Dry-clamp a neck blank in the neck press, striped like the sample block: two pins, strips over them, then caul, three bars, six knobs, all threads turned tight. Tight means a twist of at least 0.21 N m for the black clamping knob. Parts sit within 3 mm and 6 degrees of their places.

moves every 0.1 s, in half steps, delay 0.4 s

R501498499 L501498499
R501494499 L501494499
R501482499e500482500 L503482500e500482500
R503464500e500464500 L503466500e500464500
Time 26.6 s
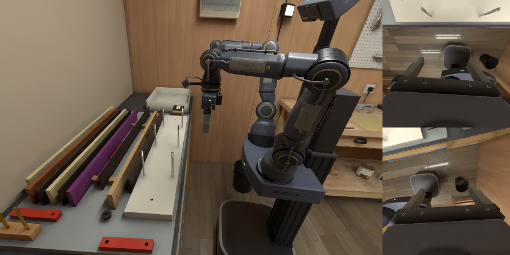C529 R539581559500600500513500599110e611523528 L518582405500600500513500599110e589521372

R503452500e500456500 L504452499e500456500
R503448497e500458500 L503448497e500458500
R501452499e500458500 L501452499e500458500
R503456500e500458500 L501456499e499458501
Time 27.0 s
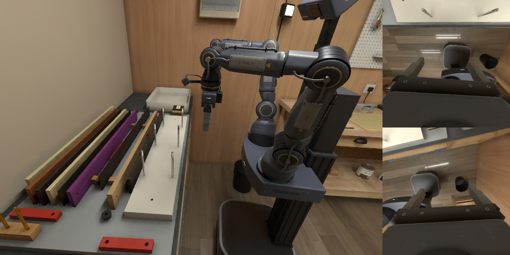C529 R539578559500600500513500599110e611521529 L518579405500600500513500599110e589520372

R503458500e500458500 L501458499e500458500
R501460499e500460500 L503460500e500460500
R501466499e500460500 L503468500e500460500
Re500472500 L501484499e500472500
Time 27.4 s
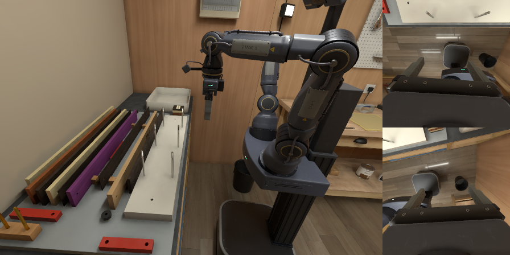C529 R539566559500600500513500599110e611509529 L518567405500600500513500599110e589508372

hold
R501498499
hold
hold
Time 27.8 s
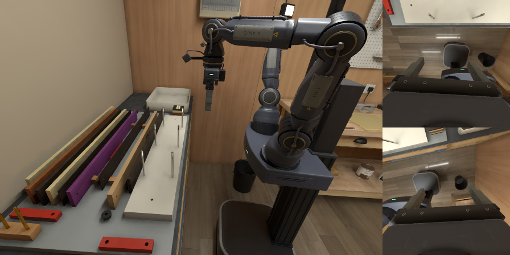C529 R539560559500600500513500599110e611501529 L518560405500600500513500599110e589500372

hold
B506501502
B517503505
B531506509
